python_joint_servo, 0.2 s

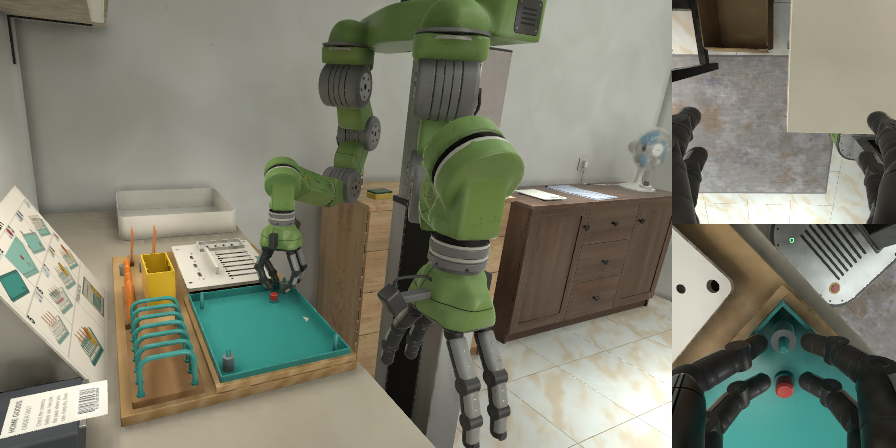R joints -36 -41 63 86 128 139 29, 309 -24 834, -1 1 -100, -71 71 2, 25, tips 18 -20 146, 18 21 147, -18 20 146, -18 -20 146. L joints 54 -7 83 38 64 -153 100, 339 561 963, 0 0 -100, 0 -100 0, 126, tips 18 74 147, 18 -74 147, -18 -74 147, -18 74 147. Torso joints 707. Base. Camera 653 882 1274, -45 -85 -28, -89 45 7
right.servo_j([-0.630, -0.723, 1.107, 1.504, 2.237, 2.419, 0.497])
right.gripper.move(0.025)
right.move_thumb(0.018, -0.020, 0.146)
right.move_index(0.018, 0.021, 0.147)
right.move_middle(-0.018, 0.020, 0.146)
right.move_ring(-0.018, -0.020, 0.146)
left.servo_j([0.951, -0.118, 1.452, 0.666, 1.117, -2.664, 1.737])
left.gripper.move(0.126)
left.move_thumb(0.018, 0.074, 0.147)
left.move_index(0.018, -0.074, 0.147)
left.move_middle(-0.018, -0.074, 0.147)
left.move_ring(-0.018, 0.074, 0.147)
torso.move(0.707)
base.move(0.000, 0.000, 0.000)

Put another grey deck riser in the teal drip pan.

right.servo_j([-0.623, -0.762, 1.197, 1.493, 2.177, 2.499, 0.431])
right.gripper.move(0.032)
right.move_thumb(0.018, -0.025, 0.146)
right.move_index(0.018, 0.023, 0.147)
right.move_middle(-0.018, 0.021, 0.147)
right.move_ring(-0.018, -0.022, 0.147)
left.servo_j([0.951, -0.120, 1.454, 0.667, 1.118, -2.664, 1.738])
